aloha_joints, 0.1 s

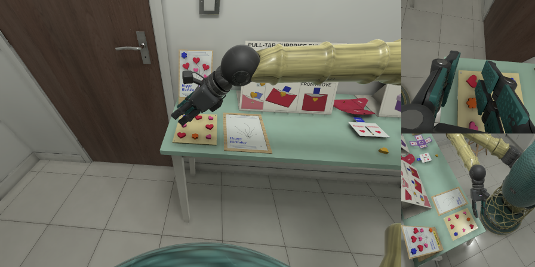R joints 119 48 80 132 97 46 18, 573 27 154, 28 61 -74, 93 -36 4, 34. Torso joints 422. Camera 133 -5 476, 73 -4 -68, -5 -100 0
[2.070, 0.835, 1.394, 2.295, 1.699, 0.801, 0.311, 0.30, 0.422]

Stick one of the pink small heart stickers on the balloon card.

[2.086, 0.853, 1.352, 2.315, 1.592, 0.847, 0.498, 0.30, 0.422]
